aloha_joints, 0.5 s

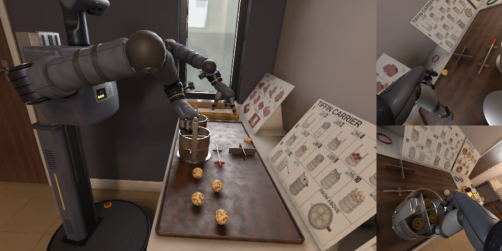R joints 107 3 -110 106 78 -97 137, 458 3 111, -2 -5 -100, 79 -61 2, 27, tips 15 18 124, 15 76 125, 6 43 74, -10 41 65, -21 39 59. L joints 115 56 -124 102 85 -41 27, 589 257 137, 0 0 -100, -93 38 0, 70, tips 15 11 123, 17 -105 124, 6 -44 77, -10 -40 66, -21 -39 60. Torso joints 629. Base. Camera 574 -708 454, -15 91 -39, 98 18 3
[2.015, 0.977, -2.156, 1.775, 1.484, -0.717, 0.475, 0.73, 0.015, 0.011, 0.123, 0.017, -0.105, 0.124, 0.006, -0.044, 0.077, -0.010, -0.040, 0.066, -0.021, -0.039, 0.060, 1.876, 0.049, -1.927, 1.851, 1.369, -1.693, 2.398, 0.28, 0.015, 0.018, 0.124, 0.015, 0.076, 0.125, 0.006, 0.043, 0.074, -0.010, 0.041, 0.065, -0.021, 0.039, 0.059, 0.629, 0.000, 0.000, 0.000]

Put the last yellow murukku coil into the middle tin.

[1.974, 0.955, -2.132, 1.718, 1.561, -0.678, 0.310, 0.52, 0.015, -0.004, 0.125, 0.015, -0.090, 0.126, 0.007, -0.044, 0.074, -0.010, -0.040, 0.066, -0.021, -0.039, 0.059, 1.943, 0.067, -1.882, 1.850, 1.431, -1.718, 2.353, 0.24, 0.015, 0.022, 0.124, 0.015, 0.072, 0.125, 0.006, 0.044, 0.074, -0.010, 0.041, 0.065, -0.021, 0.039, 0.059, 0.627, 0.000, 0.000, -0.001]
